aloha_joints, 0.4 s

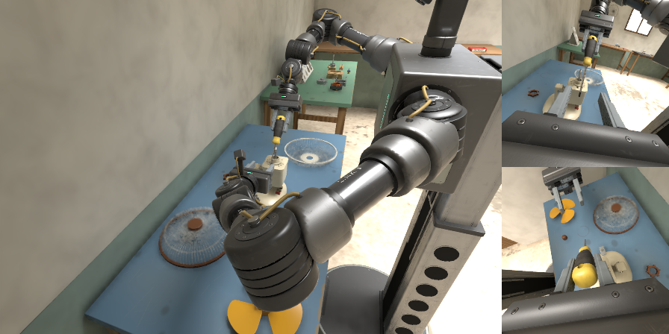R joints 110 36 -112 126 -32 6 -81, 441 -51 315, 2 65 -76, 100 -9 -4, 33. L joints 76 60 -107 116 -1 31 -119, 440 139 271, 0 -98 -18, -100 0 0, 50. Torso joints 750. Base. Camera 206 800 728, 32 -78 -55, -93 -36 -3
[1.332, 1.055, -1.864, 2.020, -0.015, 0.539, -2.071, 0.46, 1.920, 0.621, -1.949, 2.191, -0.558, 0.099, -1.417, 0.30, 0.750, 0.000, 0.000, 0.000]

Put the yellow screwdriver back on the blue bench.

[1.293, 0.946, -1.842, 2.032, 0.002, 0.418, -2.067, 0.46, 1.832, 0.583, -1.960, 2.156, -0.523, 0.067, -1.551, 0.18, 0.750, 0.000, 0.000, 0.000]
